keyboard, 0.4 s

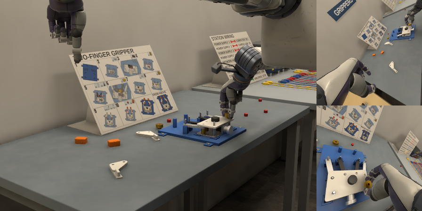R 232 364 1359, -2 100 -1, -25 1 97, 18, tips 14 31 124, 24 64 125, 6 65 126, -10 43 56, -22 41 51. L -175 103 888, 0 100 0, 20 0 -98, 17, tips 15 -25 124, 15 -70 126, 7 -44 74, -10 -40 66, -22 -39 59. Base. Camera 1233, 0 24 97, 100 2 0

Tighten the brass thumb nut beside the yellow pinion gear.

R> d2 w2 e9 x15 middle 0 -1 -1
